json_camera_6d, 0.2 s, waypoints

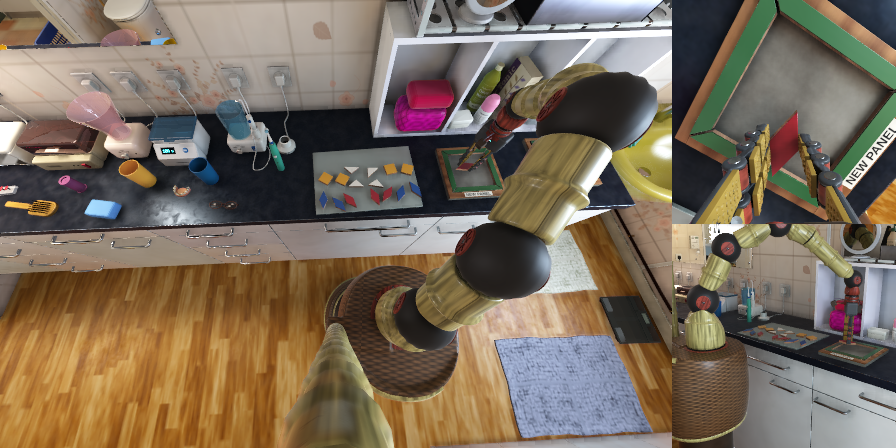R 527 -241 890, -1 36 93, 62 73 -27, 31. Camera 812, 0 -36 -93
{"arm": {"position": [0.527, -0.241, 0.890], "rotation": [0.783, -0.577, 0.232, 0.622, 0.734, -0.273], "gripper": 0.031}}

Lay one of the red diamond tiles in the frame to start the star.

{"arm": {"position": [0.575, -0.253, 0.900], "rotation": [0.707, -0.661, 0.250, 0.707, 0.662, -0.249], "gripper": 0.028}}
